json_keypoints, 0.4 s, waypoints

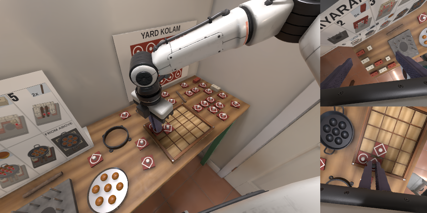R 419 -88 60, 7 -12 -99, -85 -52 0, 10. L 276 430 238, 0 0 -100, 0 -100 0, 128. Base. Head -16 45. Camera 148 -22 450, 68 -19 -71, -27 -96 0
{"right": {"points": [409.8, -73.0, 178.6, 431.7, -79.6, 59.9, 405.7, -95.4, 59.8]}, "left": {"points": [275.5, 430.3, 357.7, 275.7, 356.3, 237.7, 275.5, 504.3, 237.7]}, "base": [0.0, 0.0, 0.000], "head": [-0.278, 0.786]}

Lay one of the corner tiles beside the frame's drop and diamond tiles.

{"right": {"points": [406.6, -79.3, 165.8, 423.2, -90.0, 47.0, 404.7, -98.9, 47.0]}, "left": {"points": [275.4, 430.3, 357.7, 275.6, 356.4, 237.7, 275.4, 504.4, 237.7]}}
